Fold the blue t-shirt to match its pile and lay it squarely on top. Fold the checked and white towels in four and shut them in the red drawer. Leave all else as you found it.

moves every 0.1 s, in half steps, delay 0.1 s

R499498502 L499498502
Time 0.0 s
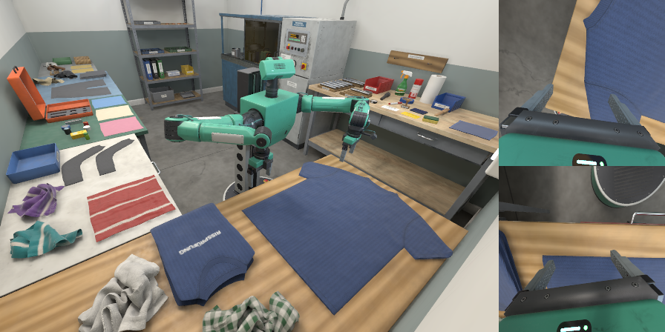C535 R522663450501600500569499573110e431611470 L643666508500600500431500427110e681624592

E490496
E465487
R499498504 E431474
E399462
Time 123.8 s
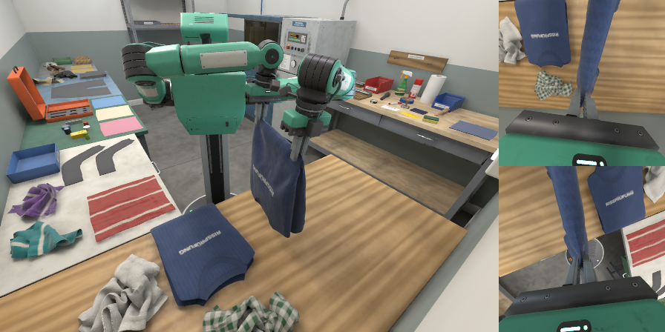C535 R517585431492600497408491461008e428539427 L540585377492600497591509540007e587557456

hold
hold
hold
hold
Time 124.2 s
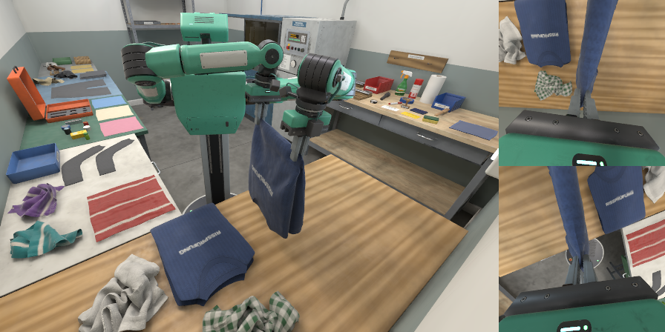C535 R516585431492600497408491461008e428539427 L540585377492600497591509540007e587557456

hold
hold
hold
hold
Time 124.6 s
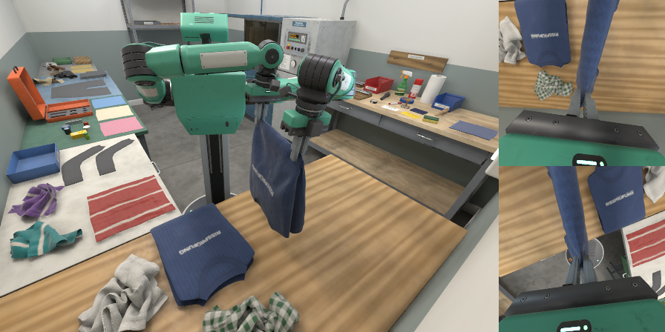C535 R517585431492600497408491461008e428539427 L540585377492600497591509540007e587557456

R487498493500494500500 L496496502500494500500
R474498483498488502500 L494496497498488502500
R459496469498482502500 L493494493498480504500
R450496460496476504500 L493494493496476504500
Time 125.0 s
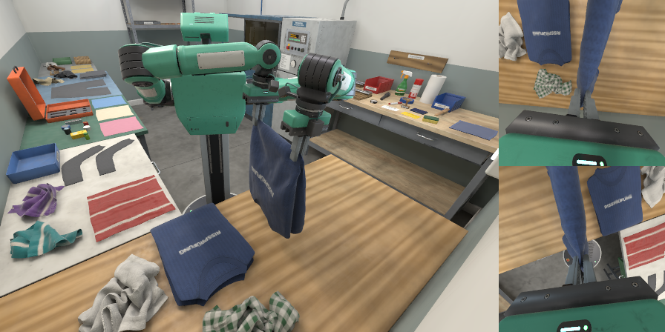C535 R514585429491600496411490455008e426539426 L540585376491599495589510545007e587557456

R444496456496472504500 L491494491496472504500
R444496456495472506500 L493494491496472504500
R446496456495472506500e454488497 L493494491498472504500
R446496456496472504500e454482501 L493496491498472504500
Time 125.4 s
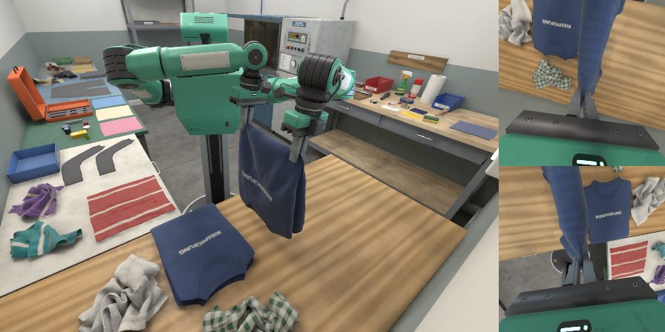C535 R503584419489599492422487439008e417540423 L538584374490599491578514561007e587557456

R448494456496470504500e454492497 L493496491496472504500
R449496454498472504500e457508491 L491494491496472504500
R453498449496472504500 L489494491496472504500
R458498443494472503500 L487498489494472503500
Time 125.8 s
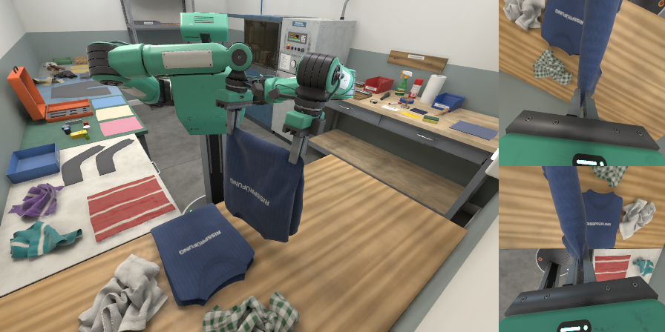C535 R493584409489599487436483425008e407538423 L537584371489598486564518575007e587556456

R464498442494474503500 L487498489494472501500e492492497
R466498440494474503500 L487498491494474501500
R468498440494474501500 L485496490494474501500
R468498438492474501500 L485498488494474503500
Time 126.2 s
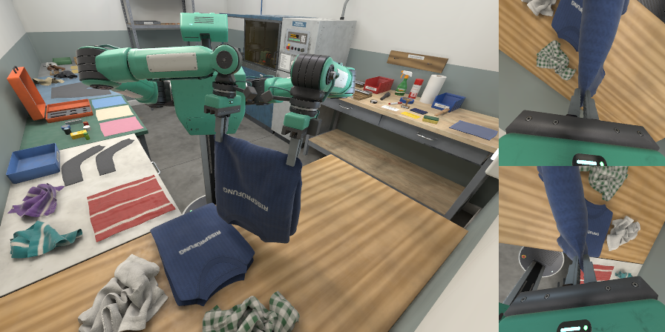C535 R486584396490598481452478415008e400541421 L535584369491598480548522585007e586555456

R466498438492474501500 L485496488494474503500
R466498440494474503500 L485498488492474501500
R466498440494474503500 L485498490492474501500
R468498440494474501500 L485498490494474501500
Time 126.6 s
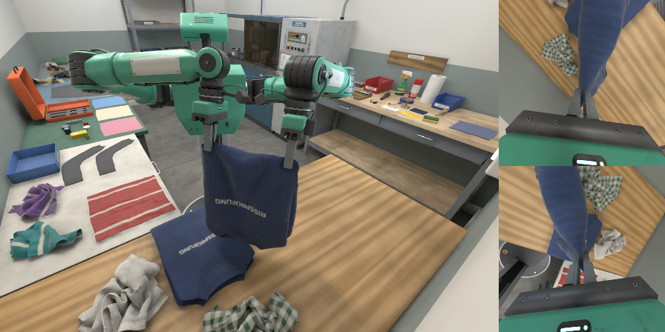C535 R479584383493596475469474409008e394543420 L532584366493596474531527591007e585554455

R468498440494474501500 L487496491494474503500
R468498438492474501500 L485496488494474503500e485490492
R470498438492474501500 L487496489494474501500
R470498440494474501500 L487496491494474501500
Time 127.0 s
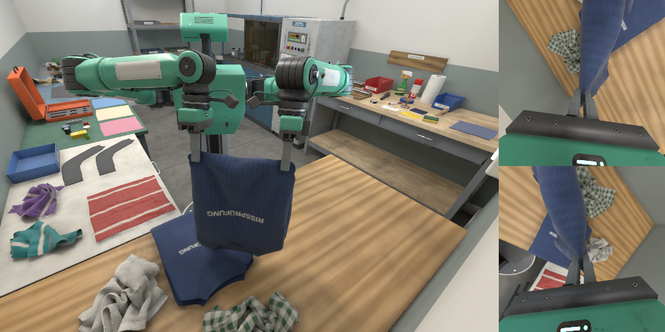C535 R473584370497595469487469406007e389546419 L530584363497595469512531594007e583553455

R476498439494472501500 L485498490492474501500
R485500436492472501500 L485500488492472501500
R493500433492472499500 L485500486494472499500
R497500433492472497500 L485498486494472497500
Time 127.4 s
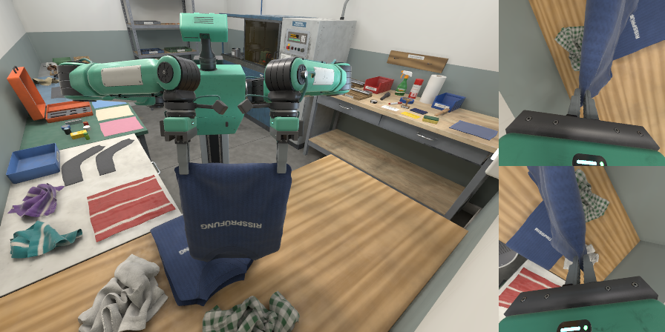C535 R469584356503594465506465407007e386550418 L527584360503593464494536593007e581551453

R499500434494472497500 L483498486494472497500
R501500434494472497500 L483498488492472497500
R503500436492472497500 L485500488492472497500
R503500436492472497500 L485500488494472497500
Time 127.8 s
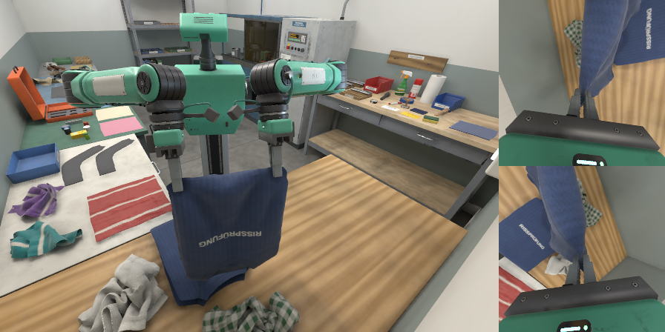C535 R470585342512592463523461411007e389554416 L524584357512592462476540589007e575550450

R501498436492472499500 L485500486494472499500e464490482
R501500434492474499500 L483498488492474499500
R503500436492472497500 L485498488492474497500
R502500440494472497500 L485498490494474497500
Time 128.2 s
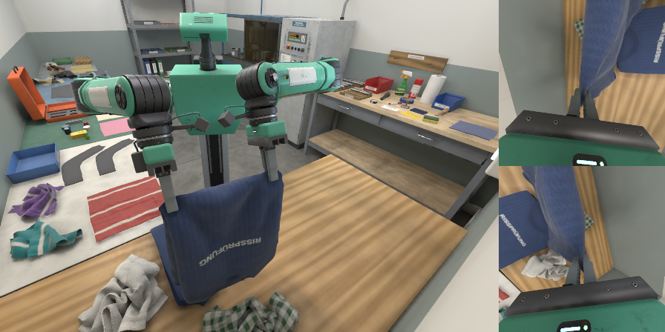C535 R470585327520590461540456419007e395558415 L521585353520590461460544580007e569547447

R499500450494478497500 L489498491494478497500
R502498464494484499500 L490500495496484500500
R500498484 L496498500498490500500
hold
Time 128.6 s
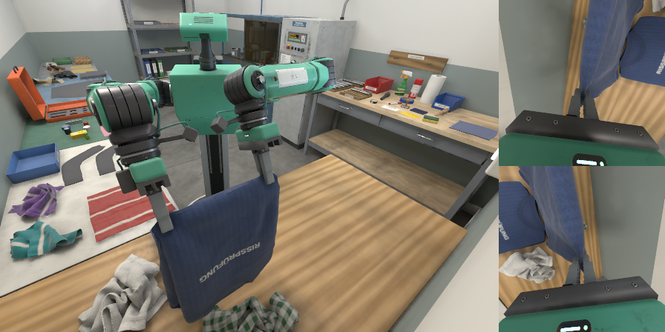C535 R471585317527588462550453427007e405561414 L519585351527588462450547573007e563547444

hold
hold
hold
hold
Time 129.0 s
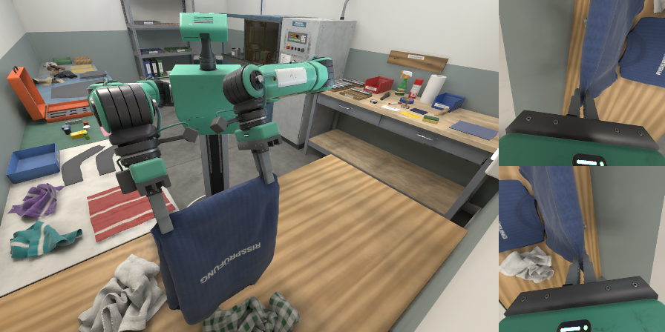C535 R471585317527588461550453427007e406561414 L519585351527588462449547572007e562547444

L502498502
L502498502
hold
hold
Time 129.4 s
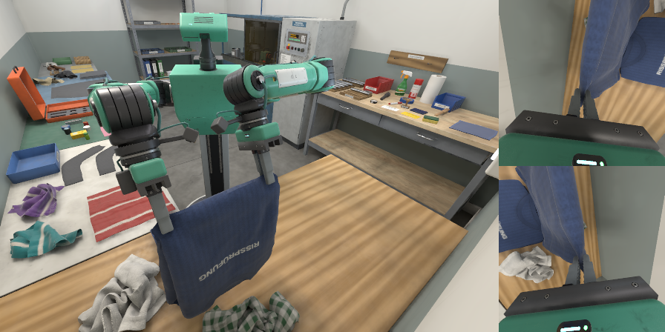C535 R471585317526588461550453427007e406561414 L520585351527588462449547572007e563547444

L500498504
hold
R500498504500498500500
hold
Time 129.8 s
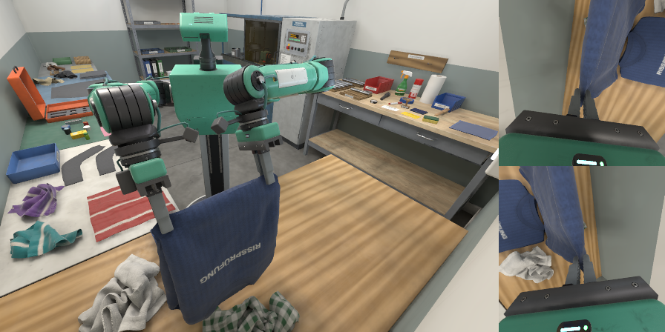C535 R471585317526588461550453427007e406561414 L520585351527588462449547572007e563547444

hold
R497496506
hold
hold
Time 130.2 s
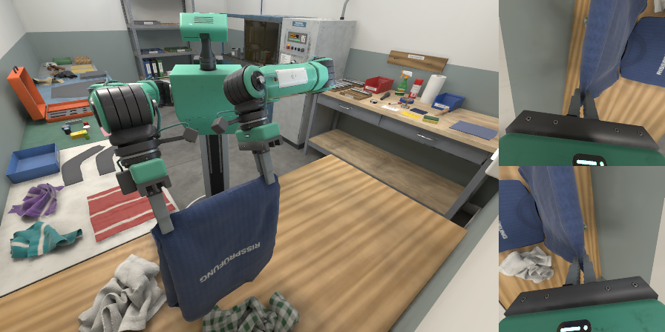C535 R471585317527588462551453428007e406561414 L520585351527588462449547572007e563547444

hold
hold
hold
hold
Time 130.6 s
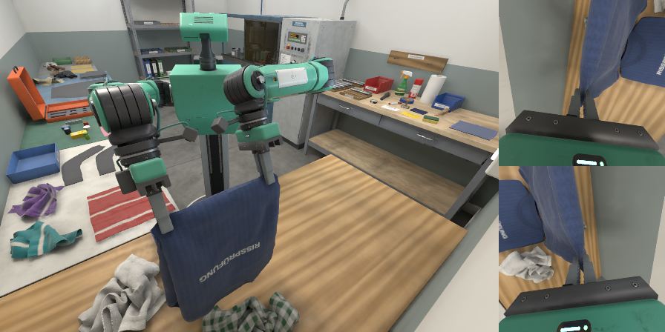C535 R471585317527588462551453428007e406561414 L520585351527588462449547572007e563547444

hold
hold
hold
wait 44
R505498494494500495500 L507498495494500497500
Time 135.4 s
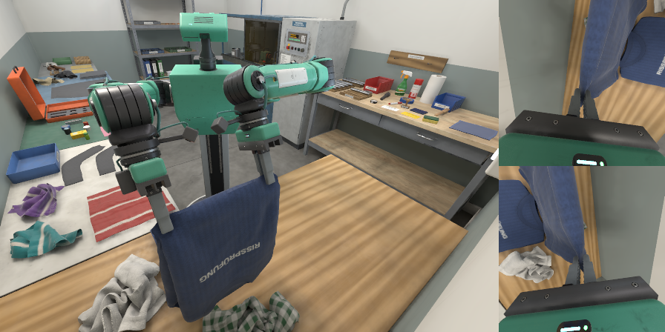C535 R471585317527588462551453428007e406561414 L520585351527588462449547572007e563547444

R514500485491500493500 L514500483490500495500
R523502474487500491500 L523502472487500491500
R532502467483498488500 L530502465483500488500
R534502463479498486500 L534504461479500486500
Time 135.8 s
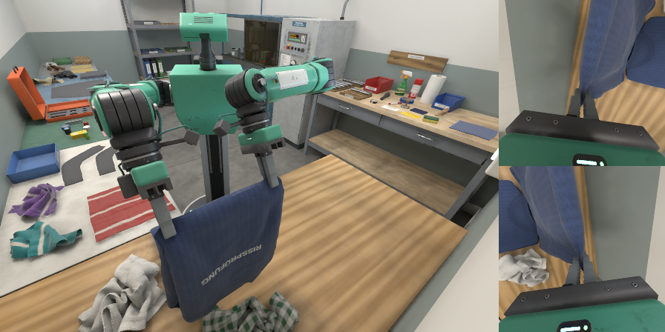C535 R473585313530585457549447430007e408562414 L522586348530585457451553570007e563547444

R530506467479500486500 L532508465479500486500e498506496
R516520484485500490500 L516520484485500490500
R502532502491500493500 L500532502490500495500
R488538519494500495500 L488540517494500497500
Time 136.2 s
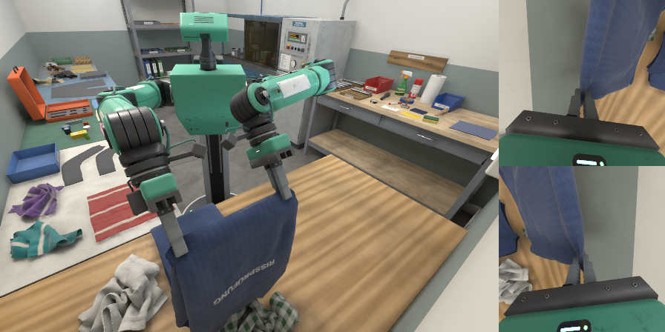C535 R480588306538576447544435438007e410566413 L528588341537576447457565562007e564548444

R481538528496500498500 L481538524
R476532532 L480532532
R478530534 L478528534
R478530536 L478530534
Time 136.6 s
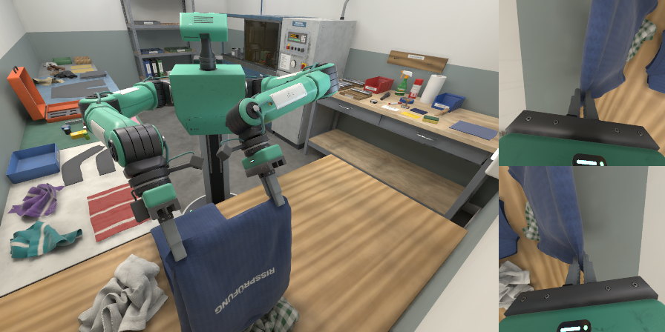C535 R477596310539574445543433439007e396570412 L525596344538574445457567561007e567551444

R478530536 L478532534e496506496
R476530534 L478530534
R476530534 L476528534
R476528534 L478528534
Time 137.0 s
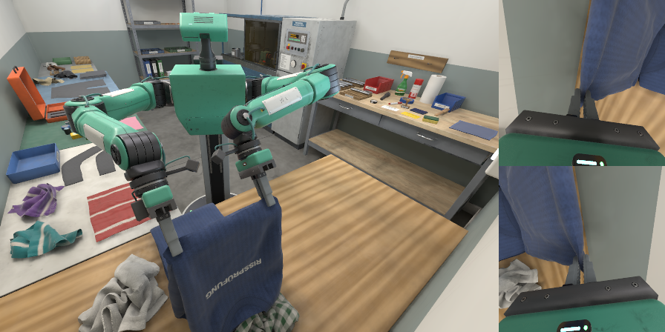C535 R472603317539574445543433439007e384573412 L521603351538574445457567561007e567551444

R478530536 L478530534
R478530534 L478530534
R478530534 L478530534
R476528534 L478528534
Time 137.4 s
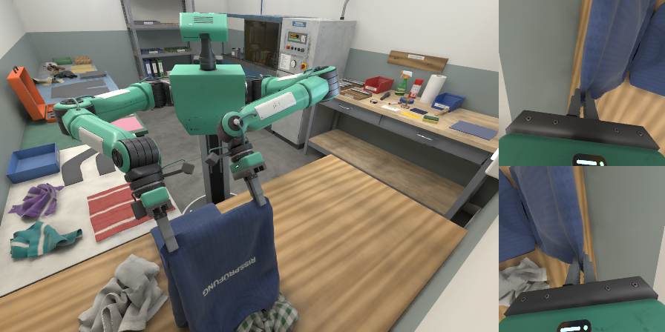C535 R468610323539574445543433439007e375575414 L516610357538574445457567561007e568553444

R478528536 L478528536
R478528534 L478530536e491506493
R478528534 L478530534
R483522528 L483522526
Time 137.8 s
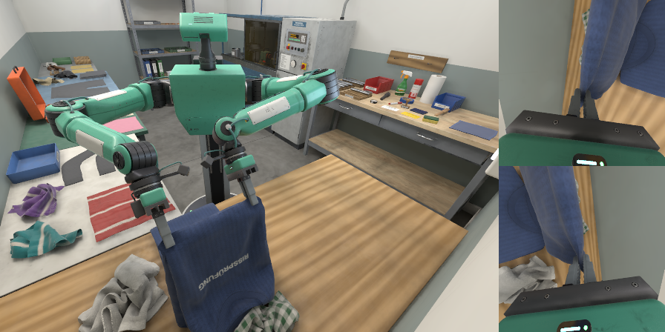C535 R463616330539574445543433439007e366578416 L512616364538574445457567561007e567555443

R488516521 L488516521
R495506512 L495508512
L499502506
hold
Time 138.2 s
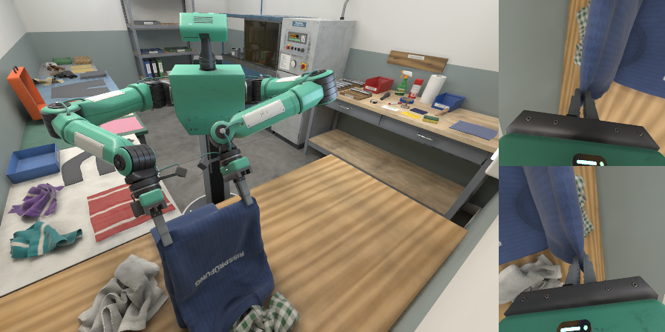C535 R460620334539574445543433439007e362580418 L509620368538574445457567561007e566556442

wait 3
R502496502
hold
hold
R502498502
hold
R500498504 L500498504
R495504510 L495504510
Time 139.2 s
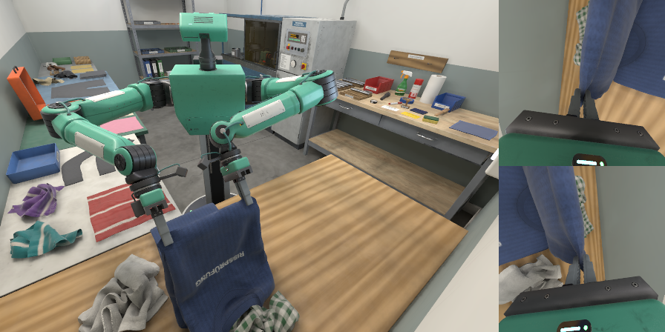C535 R460620334539574446543433439007e362579417 L509620368538574445457567561007e566556442

R488512519 L488512519
R481522530 L481522530
R476528538 L476528538
R473532541 L473532541
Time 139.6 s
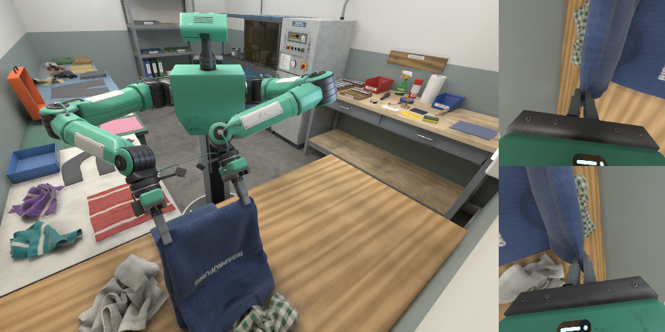C535 R458623337539574445543433439007e359581419 L507623371538574445457567561007e565557441

R473534541 L473534541
R474534539 L473534541e475514485
R474532539 L476532540
R473532541 L476530540
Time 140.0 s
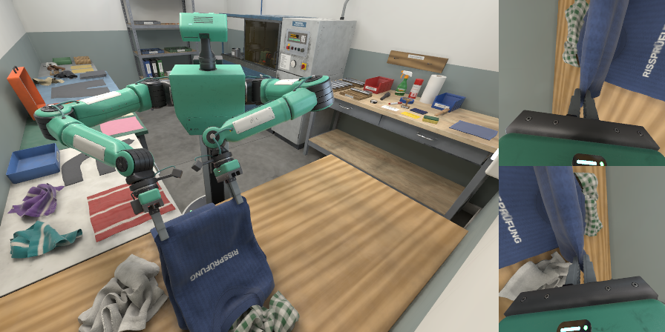C535 R453630345539574445543433439007e351584423 L501630379538574445457567561007e562560439

R473532541 L473532541
R475532542 L473532541500498498500
R474532539 L475532542
R474532539 L474532539
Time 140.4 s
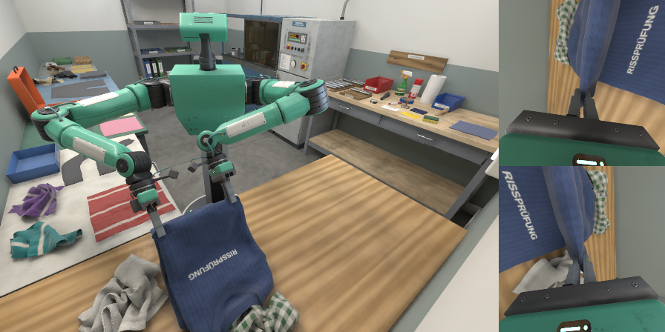C535 R447637353539574445543433439007e344587427 L495637387539574445457567561007e558563436

R475532542 L476534540e473516487
R475534542 L476534540e471518487
R476534540 L476534540
R476536538498500500500 L476536540
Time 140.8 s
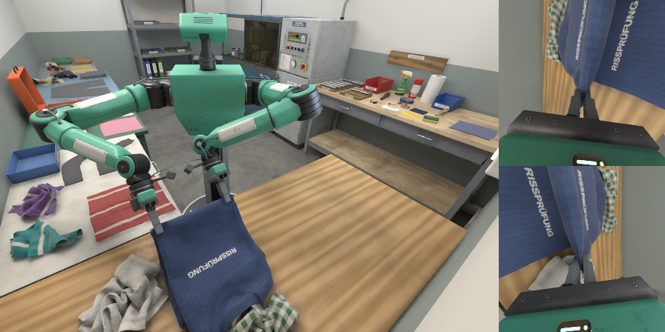C535 R441644361539574445543433439007e337591432 L490644395539574445457567561007e552566434

R476536538e480516520 L478536538498500500500
R478536538e480514520 L478536538
R478534538e478512522 L478536538
R478536540 L476536540
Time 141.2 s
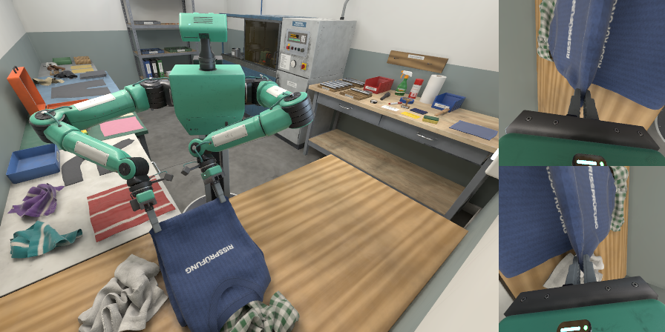C535 R436652368539574445542432440007e332594437 L485652402539574445458568560007e546572431

R476536540 L476536538
R476536538 L476536538
R476536538498500500500 L478536538498500500500
R478536538 L478536540
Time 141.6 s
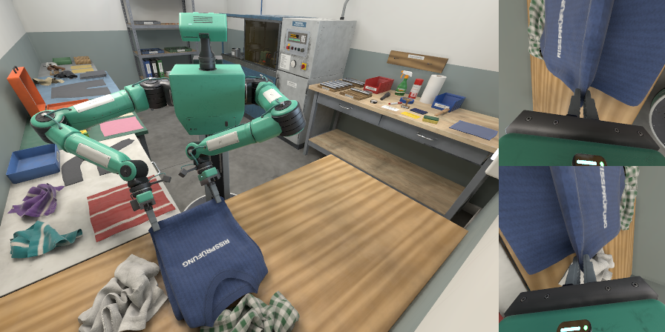C535 R431660376539574445542432440007e327598442 L479660410539574445458568560007e539579429

R478534538 L478534538
R480526532 L481528530
R487520525 L487520523
R495510513 L495510513
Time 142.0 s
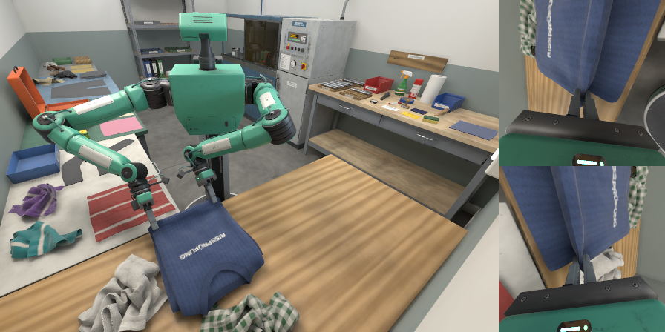C535 R426668383539573444542432440007e322601448 L474668417539573444458568560007e533586427

hold
hold
hold
hold
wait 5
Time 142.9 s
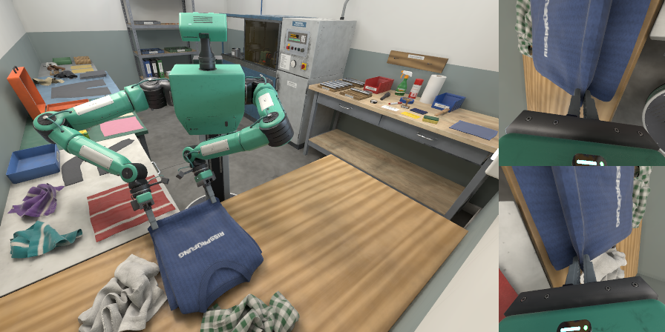C535 R425669384539573444542432440007e321602449 L474669418539573444458568560007e531587427

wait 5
R497498506498500498500 L499500508498500498500e488494499
R495500512 L495500513496500498500e484500498
R488502519496500498500 L490502519496500498500e476508499
R486504523494500497500 L488504523494500497500
R485508525494500497500 L488508523494500497500
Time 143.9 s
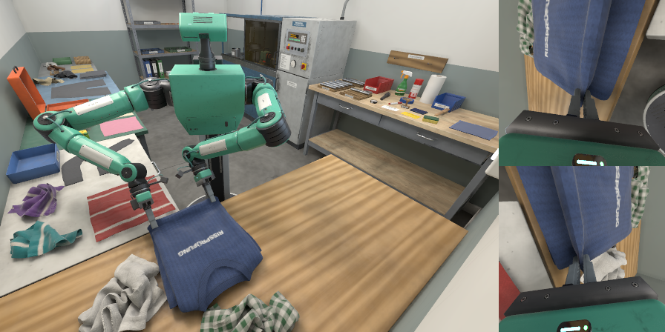C535 R424669386540572443541430441007e320603451 L472669420540572443459570559007e528587427

R490510521494500495500 L488512521494500497500
R492510517 L490512517496500498500
R495508512496500498500 L495508512496500498500
R497504508 L499504508
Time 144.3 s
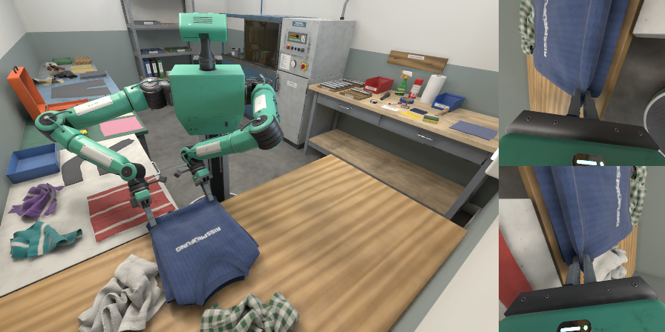C535 R421672390542569441539428443007e317604456 L470672424542569441460573556007e522591427

hold
hold
hold
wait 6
R502498502500500500509 L502498502500500500509
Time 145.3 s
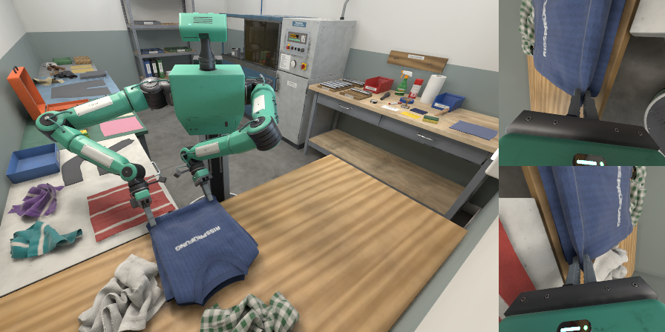C535 R421673390542568440539427444007e316605457 L469673425542568440461573556007e521591427

hold
hold
hold
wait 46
R502498502500500500510 L500500502500500500510
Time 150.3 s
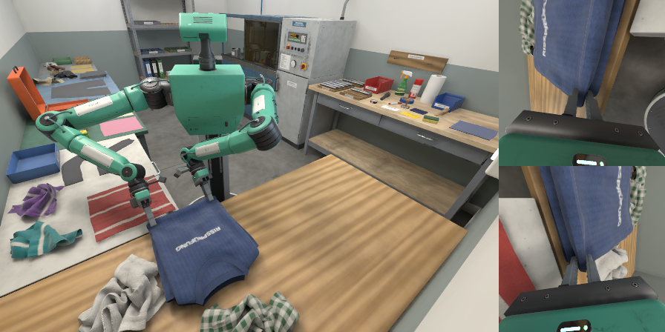C535 R421673390542568440539427444016e316605457 L469673425542568440461573556016e521591427

R502496502 L500498502
R502492502498500500506 L502494502
R497488510 L497488512
R490486519500500502503 L488484523500500500506
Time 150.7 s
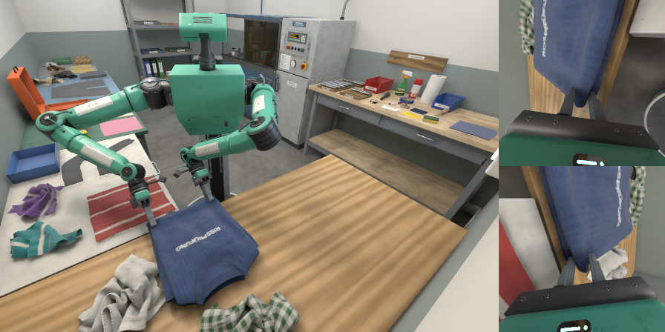C535 R421672390543568440539427444028e316605457 L469672425542568440461573556026e521591427

R481480528e484478520 L482474536502500502500e472474501
R474472535502500502504 L483460546506500505505
R473462529506500505500 L495446546513500509500
R476454516513500509504 L514440540519500514504e528412503
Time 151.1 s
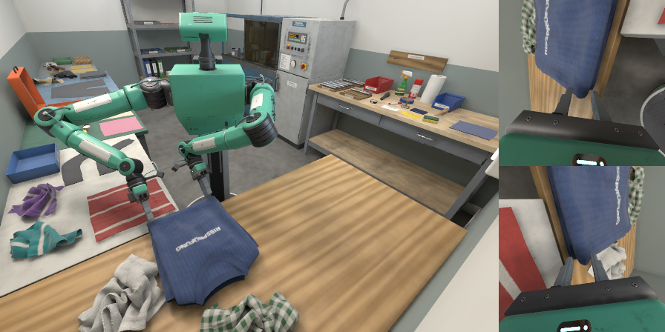C535 R417668395542568440539427444035e313601462 L466667431541570441460572557037e517587427

R482446502519500514500 L533438528521500514500e552402506
R482442498521500514503 L542440523521498514500
R483446490519500514500 L553450514521498514500
R488452481517500512500 L564460505517500512500
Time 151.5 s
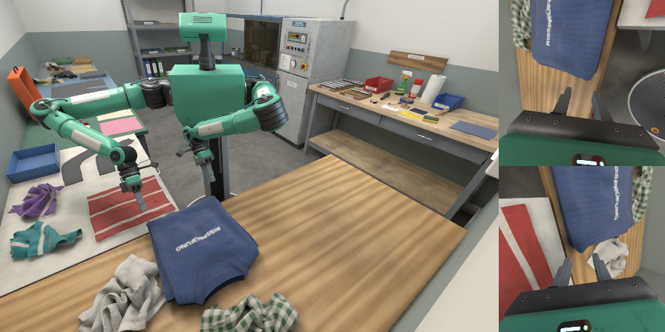C535 R412658397536578449545437436042e311594464 L470655437533581452454559566041e528573428

R495458471517500512500 L568468499515500510500
R498460464517500512503 L570468500515500510504
R499462458517500512500 L571466498515500510500
R500464458517500512500 L572468500515500510500
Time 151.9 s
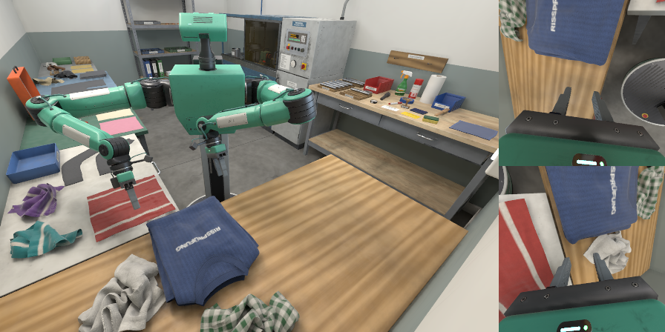C535 R410649391529586459550450429045e313589458 L484647438526589462449546573045e552568433

R500462458517502512500e533474451 L570468499513498509500e609484556
R499462458515502512503e535472451 L570468499513498509503e606484564
R499462458515500512500 L570468499515500510500e603488571
R499464458515500512500 L570468499515500510500
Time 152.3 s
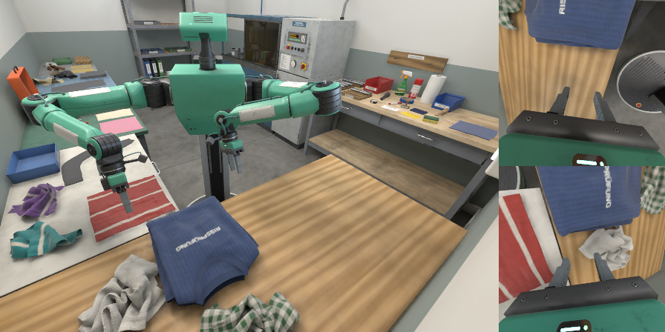C535 R409642381521593469553463424048e320584449 L498641437520594471446535577048e576565445

R499462458517500512500 L570466499513500509500
R499462458517500512503 L570466499513500509500
R500468464513500509500 L560472500513500507500
R501476474509500507500 L546478501509500507503
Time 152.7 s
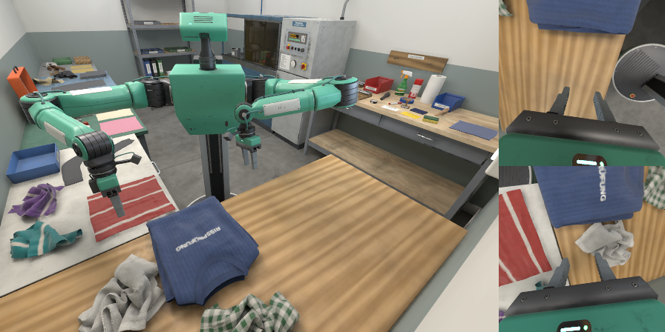C535 R409635372514597481556477420051e328580440 L513634437513597481444523580048e595564462

R498484486506500505500 L526486501506500503500
hold
L500498502
hold
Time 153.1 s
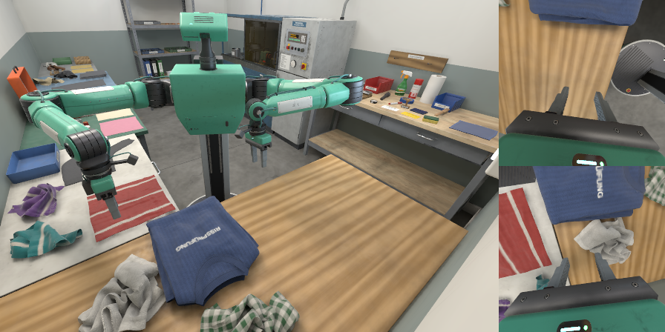C535 R409631368510598486557483419051e332578437 L519631436510598486444517581051e602565469

hold
hold
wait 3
R500500502
hold
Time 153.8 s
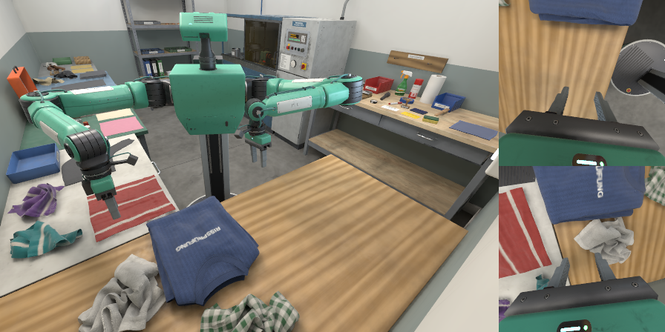C535 R409631368510598486557483419051e332578437 L519631436510598486444518581051e602565469

hold
hold
R509504491 L501506488500500502500
R518512478500500502503 L501516472502500502500
R532524461502500502500 L501530452504498502500
